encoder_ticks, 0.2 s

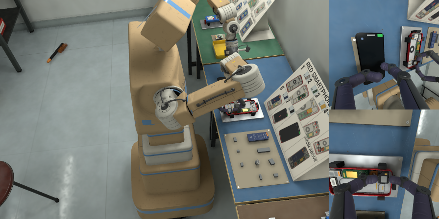R joints 118 3 -112 113 -62 15 19, 317 -84 29, 0 0 -100, -100 1 0, 22, tips 0 -21 130, 0 18 131. L joints 113 35 -109 116 -48 15 -95, 372 104 73, 0 -47 -88, 0 -88 47, 0, tips 0 0 146, 0 -11 109. Torso joints 375. Base. Camera 24 -1007 1201, -1 64 -77, 99 -9 -9
3395,2084,769,3337,1347,2215,2267,22,0,-21,130,0,18,131,3336,2452,809,3363,1503,2215,971,0,0,0,146,0,-11,109,375,0,0,2048

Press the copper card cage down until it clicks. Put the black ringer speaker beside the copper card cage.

3395,2084,769,3337,1347,2215,2268,33,0,-25,130,0,24,131,3336,2452,809,3363,1503,2215,971,0,0,0,147,0,-12,109,375,0,0,2048
